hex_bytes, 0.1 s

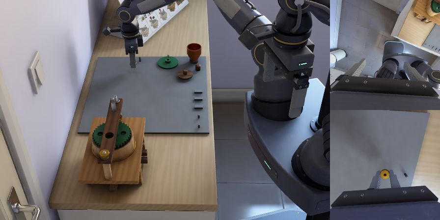R -163 1016 1487, 0 100 0, -9 0 100, 24. L 211 577 721, 0 100 0, -25 0 97, 110. Base. Camera 1070, -2 65 76, 100 4 0

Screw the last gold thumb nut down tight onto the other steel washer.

8237637907E68006BCFFF800800800800800800000800800800
